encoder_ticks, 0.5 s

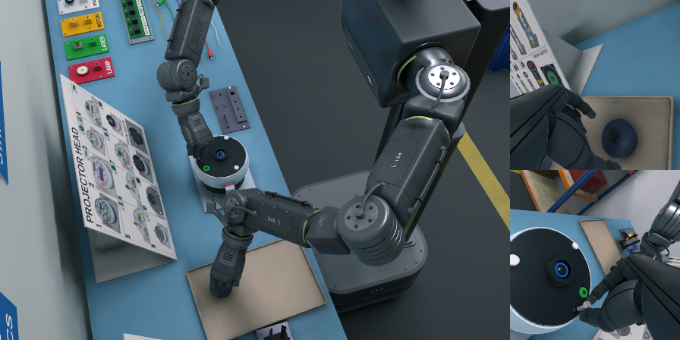R joints 86 26 -105 84 120 -44 -75, 515 8 121, 21 8 -97, -38 93 0, 1, tips 13 29 105, 14 48 106, 5 36 58, -8 34 52, -18 34 46. L joints 84 48 -116 99 43 -75 120, 534 301 53, 0 0 -100, -64 -77 0, 41, tips 12 -3 105, 13 -76 105, 5 -37 62, -8 -33 56, -18 -33 50. Torso joints 756. Base. Camera 598 774 1202, -15 -53 -83, -96 28 0
3022,2339,849,3008,3408,1548,1197,1,13,29,105,14,48,106,5,36,58,-8,34,52,-18,34,46,3003,2597,723,3179,2534,1196,3413,41,12,-3,105,13,-76,105,5,-37,62,-8,-33,56,-18,-33,50,756,0,0,2048

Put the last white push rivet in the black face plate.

2974,2343,897,2957,3467,1509,1129,0,14,36,103,14,41,104,5,36,59,-9,34,51,-18,34,46,3003,2597,723,3178,2534,1196,3413,41,12,-3,105,12,-76,105,5,-37,62,-8,-33,56,-18,-33,50,756,0,0,2048
